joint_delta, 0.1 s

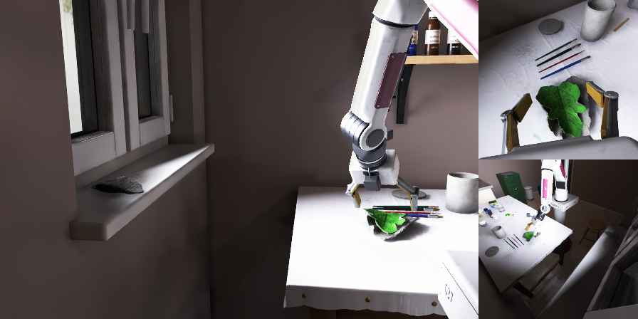R joints 64 45 111 -99 31 136, 148 -594 55, -28 -60 -75, -94 34 8, 124. Camera 330 545 385, 16 -97 -19, -99 -16 -2

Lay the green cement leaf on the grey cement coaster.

R503519492467508534500
